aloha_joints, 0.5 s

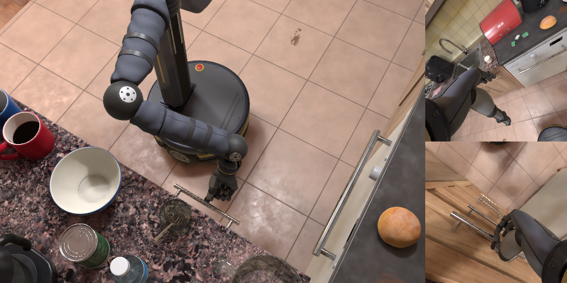R joints 85 82 -113 96 61 -74 -58, 373 -618 895, -11 -88 -45, 6 45 -89, 0, tips 17 40 105, 19 52 107, 7 44 66, -10 41 59, -21 41 53. L joints 131 10 -83 93 -85 98 -97, 438 -53 1332, 0 0 -100, -100 0 0, 96, tips 15 12 123, 21 -106 124, 4 -106 125, -13 -107 122, -28 -104 102. Torso joints 738. Camera 563 -900 2063, -20 37 -91, 91 42 -3
[2.294, 0.179, -1.443, 1.619, -1.487, 1.708, -1.691, 1.00, 0.015, 0.012, 0.123, 0.021, -0.106, 0.124, 0.004, -0.106, 0.125, -0.013, -0.107, 0.122, -0.028, -0.104, 0.102, 1.475, 1.422, -1.973, 1.673, 1.067, -1.292, -1.008, 0.00, 0.017, 0.040, 0.105, 0.019, 0.052, 0.107, 0.007, 0.044, 0.066, -0.010, 0.041, 0.059, -0.021, 0.041, 0.053, 0.738]

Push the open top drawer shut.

[2.293, 0.179, -1.444, 1.619, -1.487, 1.708, -1.692, 1.00, 0.015, 0.012, 0.123, 0.021, -0.106, 0.124, 0.004, -0.106, 0.125, -0.013, -0.107, 0.122, -0.028, -0.104, 0.102, 1.455, 1.449, -1.960, 1.569, 1.070, -1.236, -1.116, 0.00, 0.017, 0.042, 0.104, 0.020, 0.048, 0.105, 0.007, 0.044, 0.064, -0.010, 0.043, 0.056, -0.022, 0.042, 0.052, 0.738]
